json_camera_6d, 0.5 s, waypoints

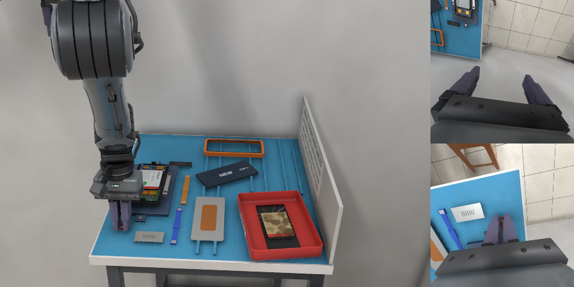R -206 176 990, -2 92 39, -100 -3 3, 11. L -366 -286 1145, -1 87 49, -100 -3 3, 94. Base. Camera 655, 2 -87 -49
{"right": {"position": [-0.206, 0.176, 0.990], "rotation": [-0.045, 0.394, -0.918, -0.999, -0.035, 0.034], "gripper": 0.011}, "left": {"position": [-0.366, -0.286, 1.145], "rotation": [-0.041, 0.488, -0.872, -0.999, -0.033, 0.028], "gripper": 0.094}, "base": [0.000, 0.000, 0.000]}

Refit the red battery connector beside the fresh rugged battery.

{"right": {"position": [-0.205, 0.163, 0.983], "rotation": [-0.045, 0.404, -0.914, -0.999, -0.038, 0.032], "gripper": 0.000}, "left": {"position": [-0.366, -0.286, 1.146], "rotation": [-0.041, 0.488, -0.872, -0.999, -0.033, 0.028], "gripper": 0.094}, "base": [0.000, 0.000, 0.000]}
